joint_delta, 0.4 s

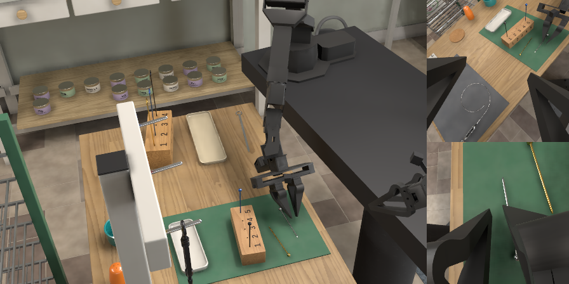R joints 54 42 100 78 20 71, 321 1 28, 4 62 -79, 100 0 5, 13. L joints 40 -34 146 9 19 138, 297 260 283, 56 -53 -64, -83 -40 -40, 66. Camera 773 759 932, -26 -74 -62, -93 37 -5

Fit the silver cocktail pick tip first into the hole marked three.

R486525492563511456500
